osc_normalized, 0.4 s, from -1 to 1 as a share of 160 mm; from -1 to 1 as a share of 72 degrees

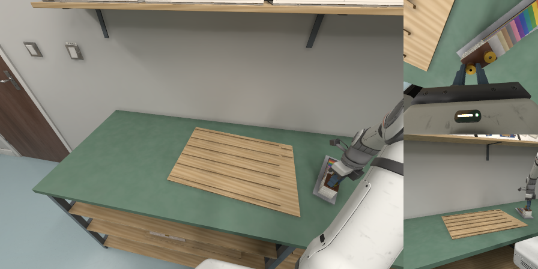R 512 -280 94, 0 0 -100, 52 -86 0, 24. Base. Camera 7 166 698, 75 15 -65, 19 -98 0

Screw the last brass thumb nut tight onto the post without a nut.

[-0.005, -0.004, -0.001, 0.006, 0.001, -0.614, 0.79, 0.000, 0.000, 0.000]
